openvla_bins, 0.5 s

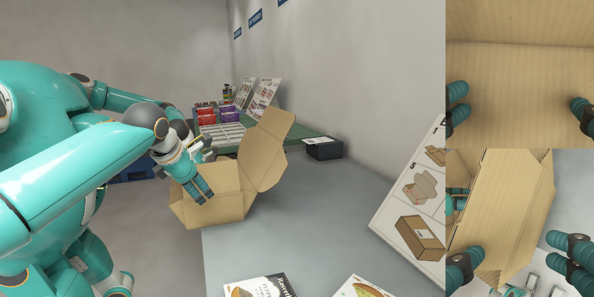R -60 85 590, 26 52 81, 54 61 -57, 55, tips 0 -41 145, 12 32 147, -12 32 147. L -33 136 852, 45 82 35, 16 32 -93, 92, tips 0 55 145, 12 -54 147, -12 -53 147. Base. Camera 1197, -9 -95 -29

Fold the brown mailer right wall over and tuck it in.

134 164 88 119 140 89 95 128 133 129 128 128 128 128 128 128 128 128 128 128 128 128 155 128 128 128 128 128 128 128 127 128 128 128 128
